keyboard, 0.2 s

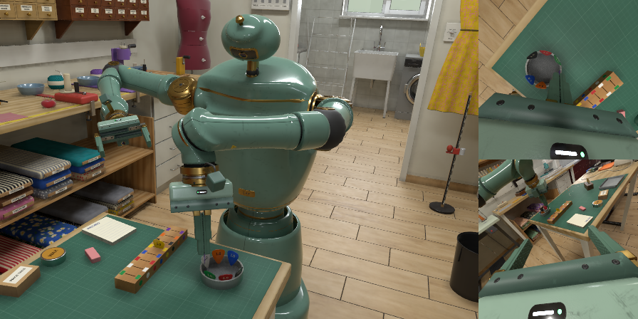R -287 339 973, 40 23 -89, -92 15 -37, 110. L -49 401 611, 8 96 -25, -98 4 -18, 0. Camera 464, 1 35 94, 100 -4 0

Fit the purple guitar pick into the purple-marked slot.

L> a6 r18 w11 i3 e12 l1
